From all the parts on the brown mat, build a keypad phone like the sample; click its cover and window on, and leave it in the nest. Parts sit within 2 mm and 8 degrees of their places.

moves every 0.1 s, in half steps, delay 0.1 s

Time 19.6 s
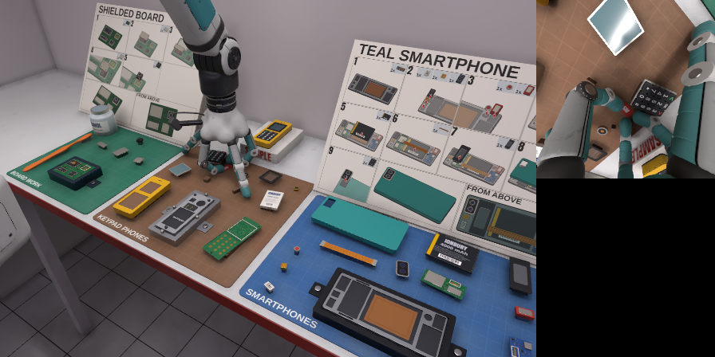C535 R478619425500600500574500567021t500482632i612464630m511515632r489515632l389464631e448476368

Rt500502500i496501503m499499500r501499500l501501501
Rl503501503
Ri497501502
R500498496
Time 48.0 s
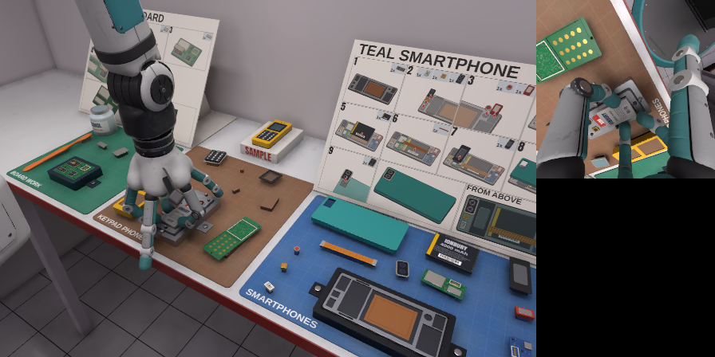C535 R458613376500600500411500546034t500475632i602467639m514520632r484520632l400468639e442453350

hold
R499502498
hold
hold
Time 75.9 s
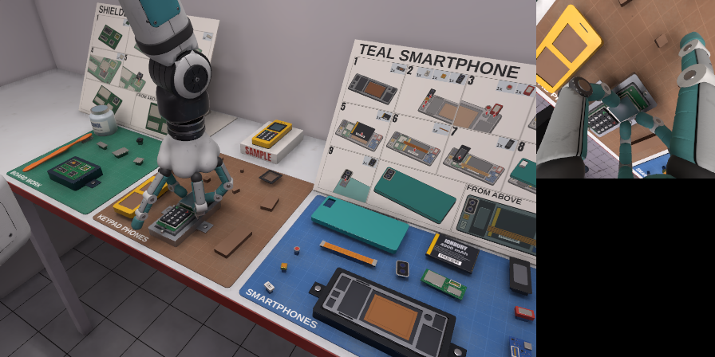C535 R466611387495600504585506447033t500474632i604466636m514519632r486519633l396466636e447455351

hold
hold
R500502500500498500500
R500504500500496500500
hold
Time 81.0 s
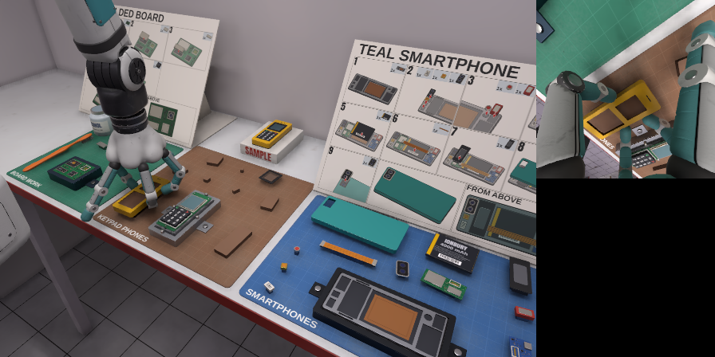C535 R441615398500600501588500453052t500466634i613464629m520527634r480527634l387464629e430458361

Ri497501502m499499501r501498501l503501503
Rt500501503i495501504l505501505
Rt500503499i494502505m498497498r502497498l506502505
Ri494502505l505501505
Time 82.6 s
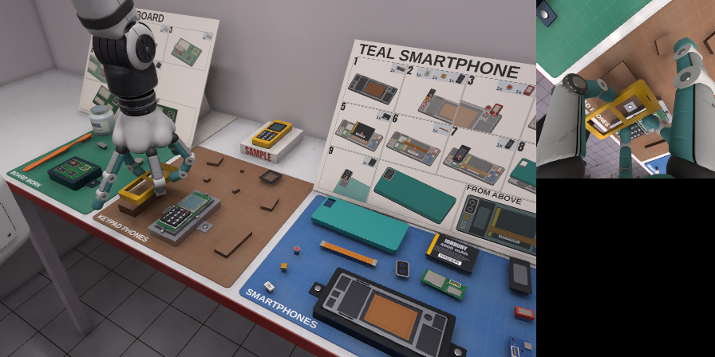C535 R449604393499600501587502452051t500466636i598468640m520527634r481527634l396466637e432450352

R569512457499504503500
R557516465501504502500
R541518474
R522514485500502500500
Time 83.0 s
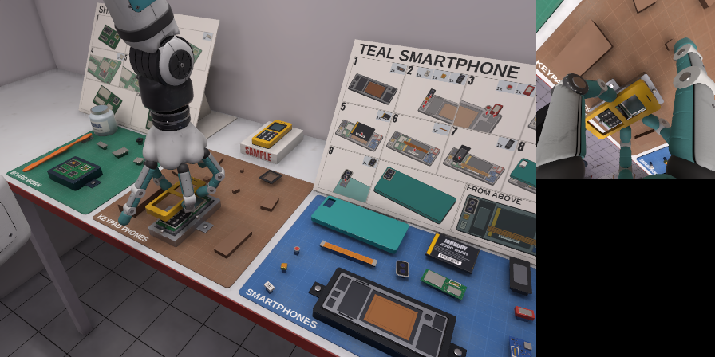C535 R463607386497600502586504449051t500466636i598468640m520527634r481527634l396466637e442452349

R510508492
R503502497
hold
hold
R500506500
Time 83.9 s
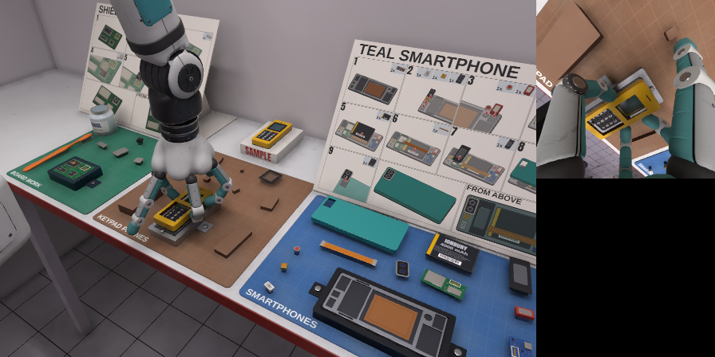C535 R465611384497600501586503449051t500466636i598468640m520527634r481527634l396466637e445455350

R501504497
R501504497
R500504500
hold
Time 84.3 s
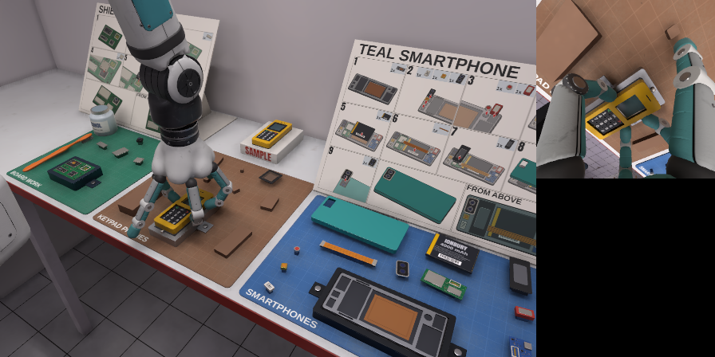C535 R465613384497600502585503448051t500466636i598468640m520527634r481527634l396466637e446455351

R499500498
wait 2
Rt500502499m500499500r500499500
Rt500500501m500499500r500499500
Rt500499501m500500501r500501501
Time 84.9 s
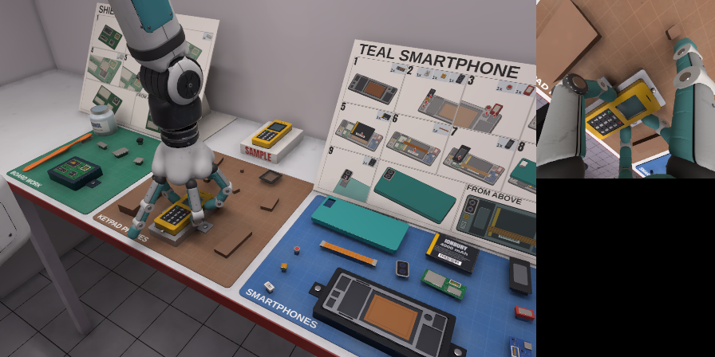C535 R465613384497600502585503448051t500466636i598468640m520527634r480527634l396466637e446456351

Rt500499501m501501501r499501501
Rt500499501m501501502r499501502
Rt500498502m501502503r499502503
Rt500499501r499501502
Ri504499497l498499498
Rm501501501r499501501
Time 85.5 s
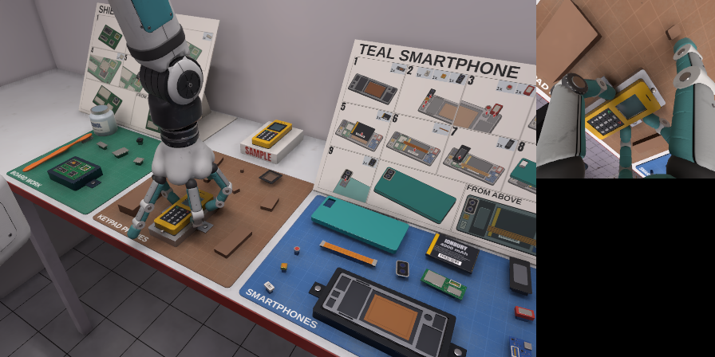C535 R465613384497600502585503448055t500463638i598468640m521528637r479529637l396466637e446456351

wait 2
Rm501502501r499501501
Rt500499501r499501502
Rm502502502
Rr498502502
R502494499
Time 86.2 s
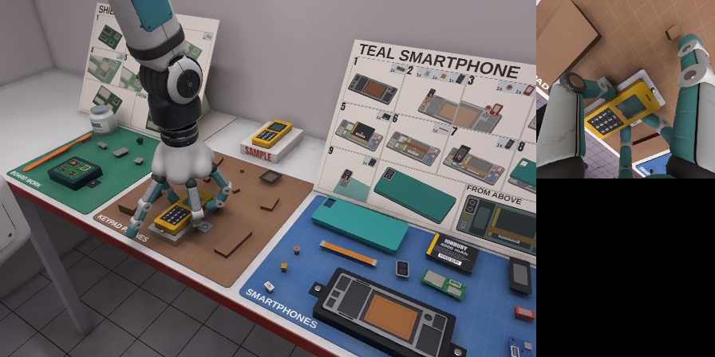C535 R465613384497600502585503448056t500463639i602467637m521529638r479529638l394465635e446456351

R501486497
R499482498i502499499m501501500r499501500l499500499
R499484498t500501499i506498496m500500499r501500499l496499497
R500490500t500505495i510497492m498497496r502497496l494498494
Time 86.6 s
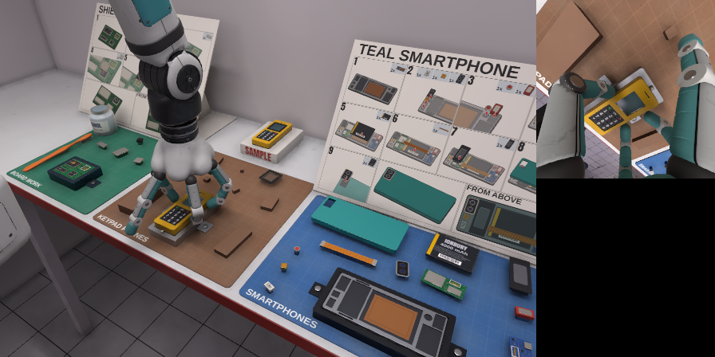C535 R465610384497600502585503448059t500463639i603466637m522530639r478530639l393465634e445454349

Rt500508494m496495494r504494494
Rt500510495m494492495r505492495
R500498500499500498500t500508498m493491497r506491497
R500500500t500505499r505493499
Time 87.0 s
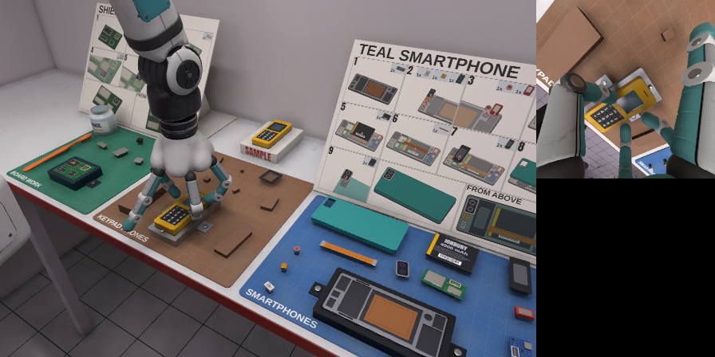C535 R465610385497600502585503448046t500470634i612464630m519525634r481525634l391465633e445453349

R501500502499498498500t500503500
R501502502499498498500t500500501m500499500r501500500
R501502502499500496500t500494501i498501502m499498499r502498499l497499497
R500502500t500502499i501500500m500499500r501500500l496499496
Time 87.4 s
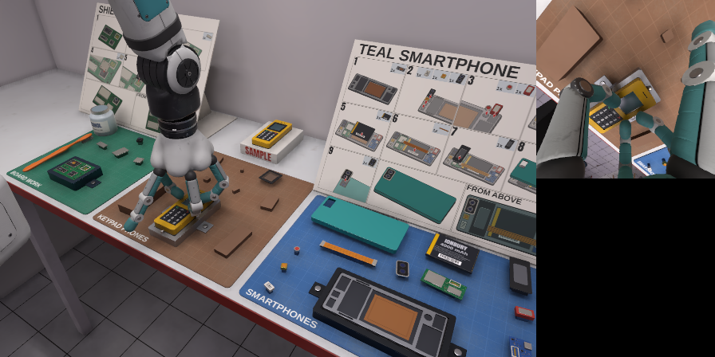C535 R465610385499600501586502449032t500475633i612463629m514519633r486519633l391465633e444454350

R500502500t500503499
R500504500500498500500
R500504500
R499504498
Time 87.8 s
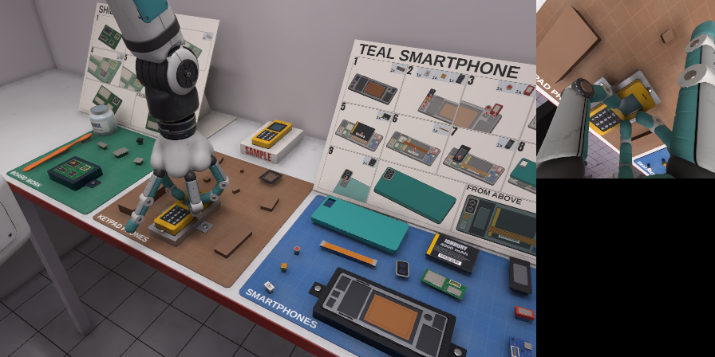C535 R465611386500600501586500449030t500476633i612464630m514518632r487519633l391465633e444454351

R499506498
R499510498m500501500r499500500
R499514498
R499516498r499500501
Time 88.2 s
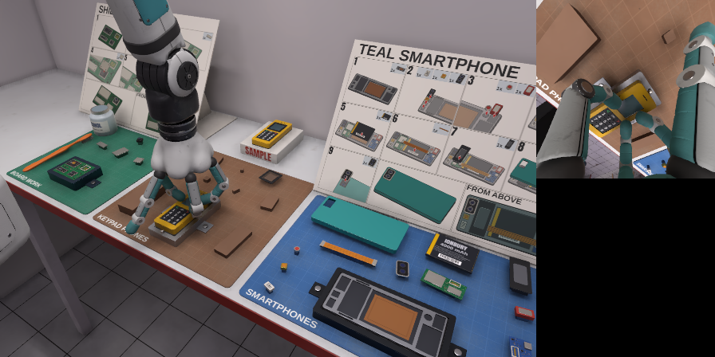C535 R465612386500600501586500449030t500477632i612464630m514518632r487519632l391465633e444455352

R499520498t500499501r499501501
Rt500501500i499500500m499499500r500499500l497499498
R499518498i497501503l500499500
R499514498i499500501l499500499
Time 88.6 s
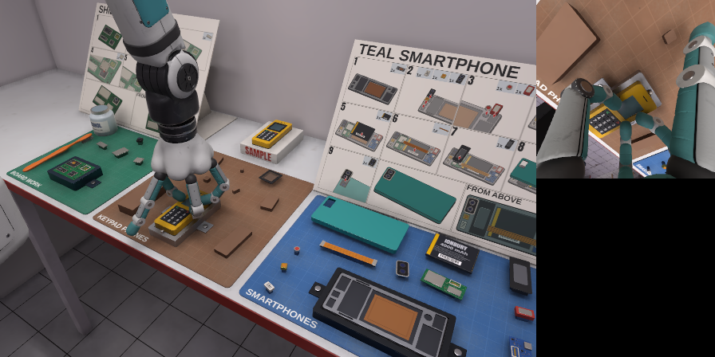C535 R465612386500600501586500449030t500478630i611464631m514518630r486519630l391465633e445456352

R499504496t500499502i503499498m500500502r500500502l499500499
R499494496t500495503i504499496m503504503r498504503l497499498
R499484496t500494503i504499496r497505503
R499482498t500494502m503505502l496499496
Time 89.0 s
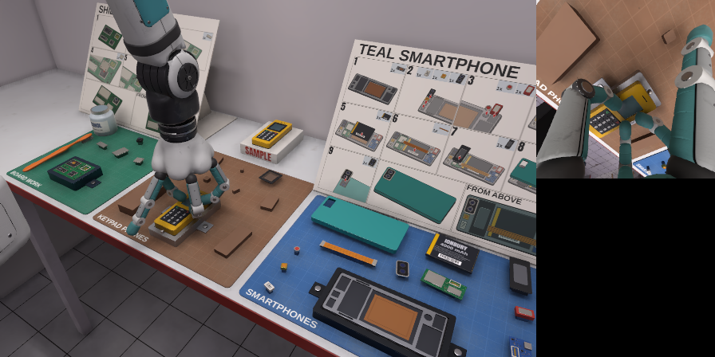C535 R465612386500600501586500449029t500477631i610464632m513518631r486518631l391465633e444455352

Rt500498501i502499498m501502501
Rt500499500
hold
Ri504499496
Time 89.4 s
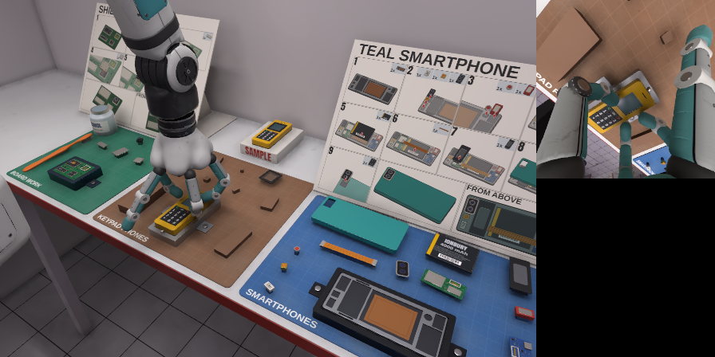C535 R465610386500600501586500449039t500472633i609464632m516522633r484522633l387464629e444454350

R499496498500496500500
R499492498500488500500
R498488501500474500500t500497500m502502500r498502500
R500486504500458500500
R503486507500442500500
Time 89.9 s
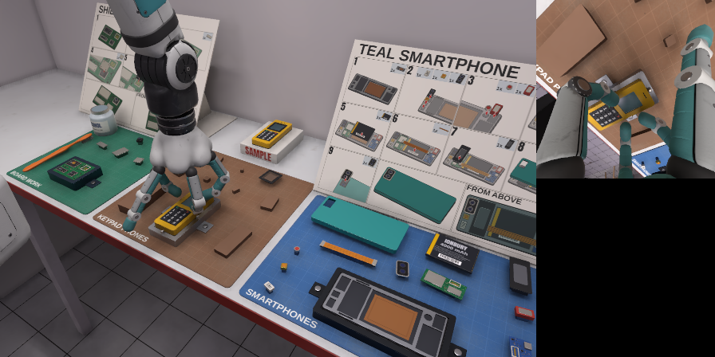C535 R465609386500600500591500457040t500472633i610465632m516523633r483523633l387464629e443453350

R504490509500430500500
R507496512500424500500
R509498514500422500500
R514500514500422500500
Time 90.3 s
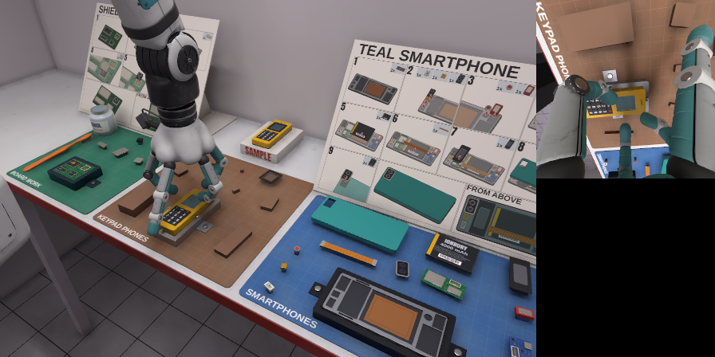C535 R466607389500600500599500512045t500469633i610465632m518524633r482524633l387464629e443453350

R519498516500424500500
R522498517500424500500
R525498520500422500500
R527500522500422500500
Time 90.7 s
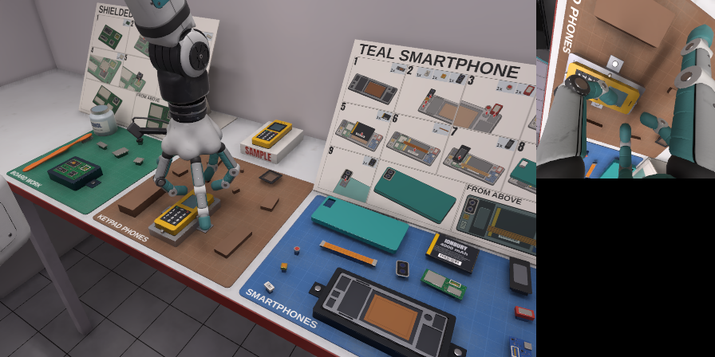C535 R469607392500600500581500558045t500469633i610465632m518524633r482524633l387464629e444454351

R533500524502422499500
R537498524502424499500
R540498526500424500500
R543500529500422500500
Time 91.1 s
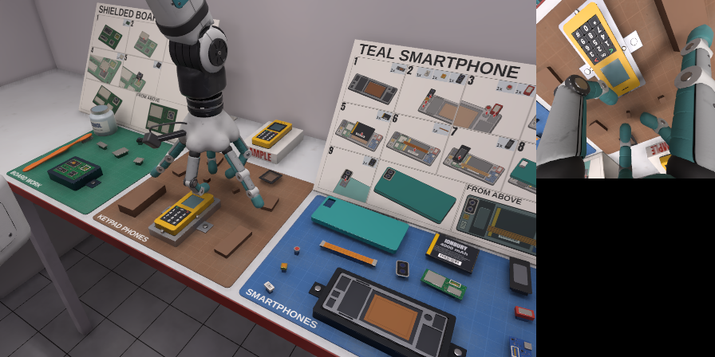C535 R476607397500600500537500593045t500469633i610465632m518524633r482524633l387464629e447457352

R546502530500422500500
R551504532500422500500
R555508533502422499500
R556512534502424499500
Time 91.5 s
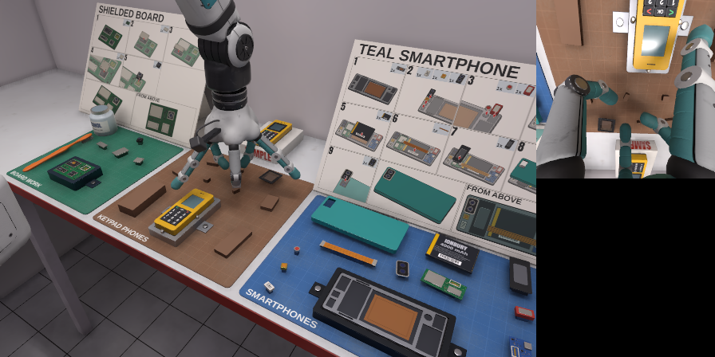C535 R486607404499600499480500598045t500469633i610465632m518524633r482524633l387464629e452462355

R555516533499426498500
R550516530499434498500
R539514524502448499500
R527510513502466499500
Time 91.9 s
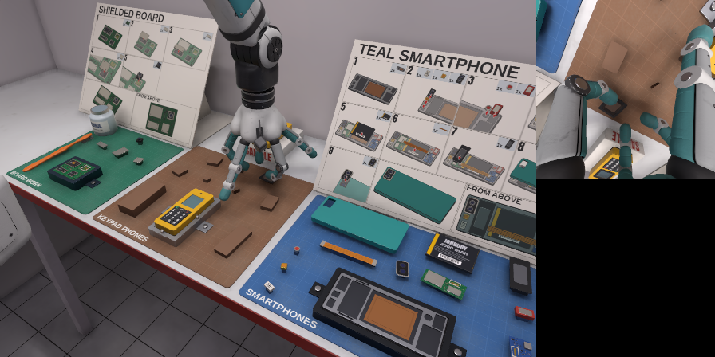C535 R497611411500600499433500574045t500469633i610465632m518524633r482524633l387464629e457471359

R513506506502482499500
R504502500
hold
hold
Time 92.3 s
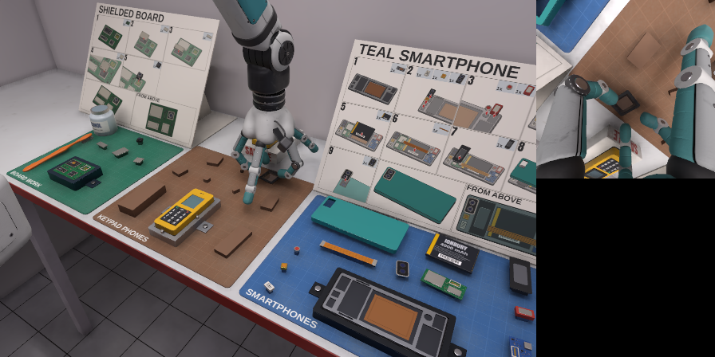C535 R501613414500600500421500561045t500469633i610465632m518524633r482524633l387464629e459474359

hold
R500506500
R500514500
R497516499
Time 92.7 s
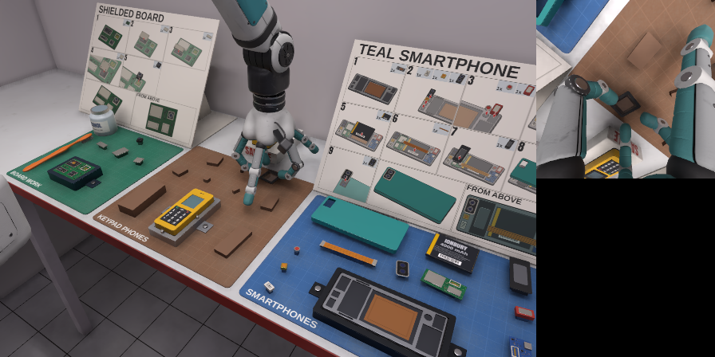C535 R501614414500600500421500562045t500469633i610465632m518524633r482524633l387464629e459475360

R497510499
R499506498
R500504500
hold
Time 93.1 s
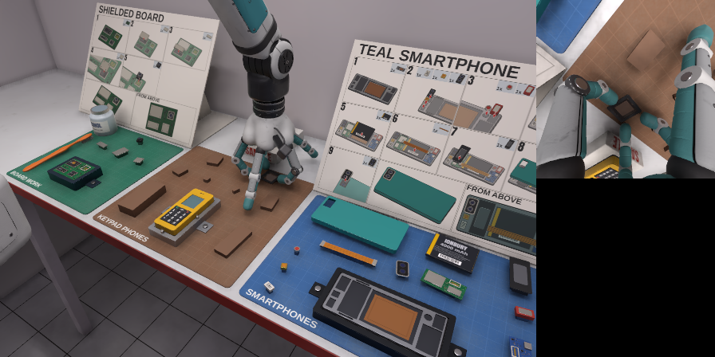C535 R501616414500600500421500562045t500469633i610465632m518524633r482524633l387464629e460476361

R499500498
Ri503499497m498498500r502499500
Rt500503500m496495500r503496500
Rr503496500
Rm497495500r503496500
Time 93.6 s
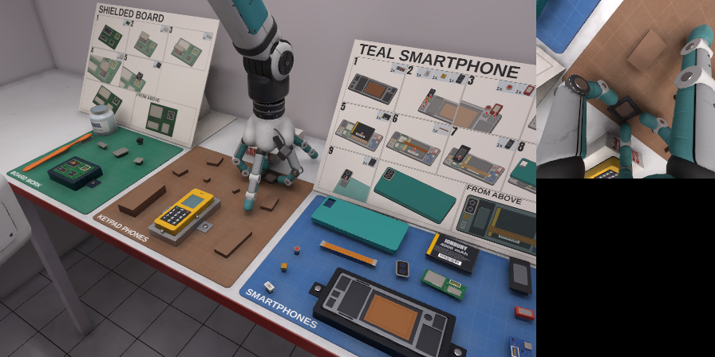C535 R501617414500600500421500562042t500470633i610465632m516523633r483523633l387464629e460477361

Rt500504500m497495500r503496500
Rt500501499m499499499r500499499
R499498498t500503498i501499499m499499498r501499498l502500502
Ri499500500l504501504
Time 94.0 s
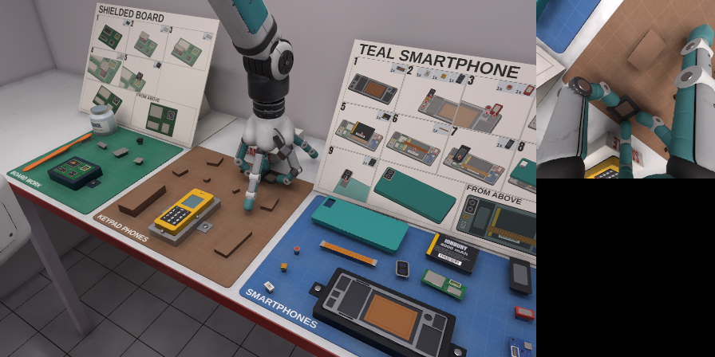C535 R501616414500600500421500562035t500472633i610465632m514519634r486520633l387464629e460477361

Rt500503499i499500501m499498498r501498499l506501505
Rt500502500i498500501m499498500
Ri496501503m500498500l502501502
Ri497501502l503501502
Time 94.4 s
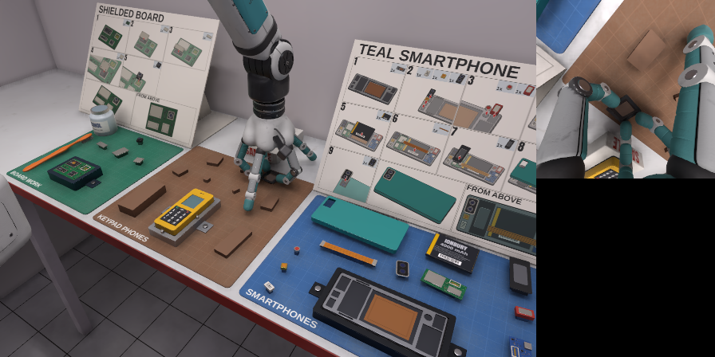C535 R501617414500600500421500562033t500474632i609464632m513519632r486520632l393465634e460477361

Ri496501503
Rl501500501
R499494498i498501502m500499500l501501501
R497486497
R486472490m499499499l500501500
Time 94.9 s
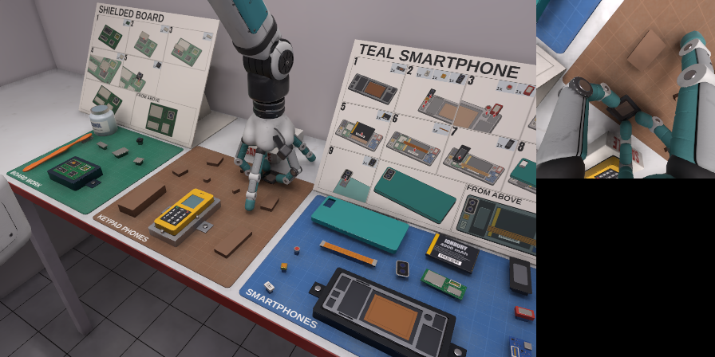C535 R501616414500600500421500562032t500474633i604466636m513518632r486519632l394465635e460477361

R471462479499498498500l501500500
R452462465499496498500
R435472454500496500500
R421484444500496500500
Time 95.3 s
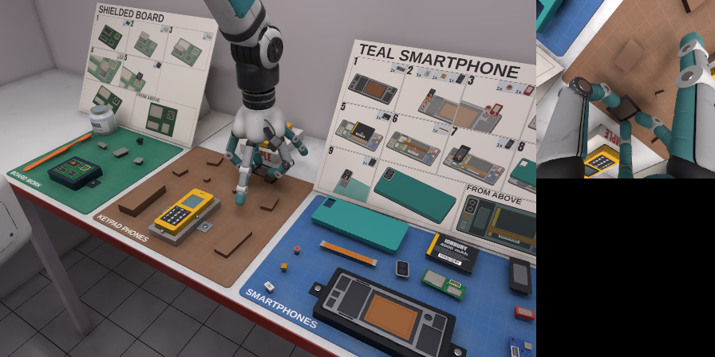C535 R495610410501600500421501561032t500474633i604466637m513518632r486519632l396467637e456468357

R414494437500494500500
R411500435500494500500
R414504438501494502500
R429506448
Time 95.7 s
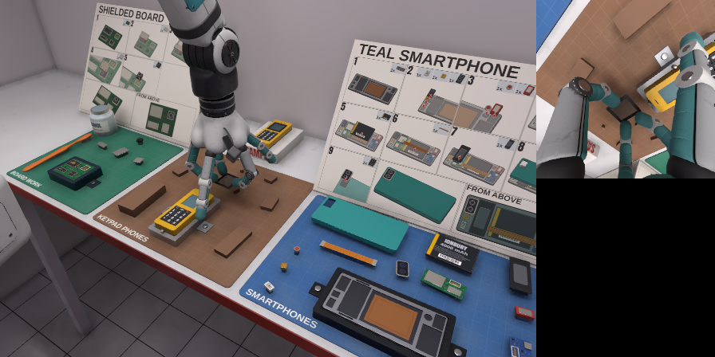C535 R475608396501600500418501557032t500474633i604466637m513518632r486519632l397466636e446456352

R446506459498496501500
R467506474
R482506486
R493504494
